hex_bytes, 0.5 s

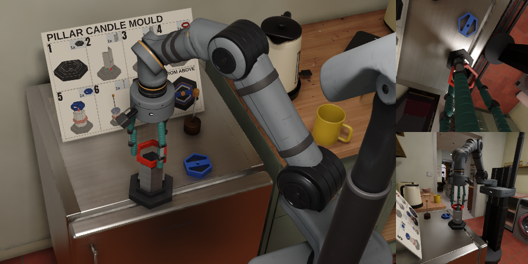R -44 1098 1046, 0 100 -1, 100 0 -1, 69. Camera 1242, 4 70 71, 100 -6 0

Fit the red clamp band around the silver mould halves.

7E67F48AC815821823884
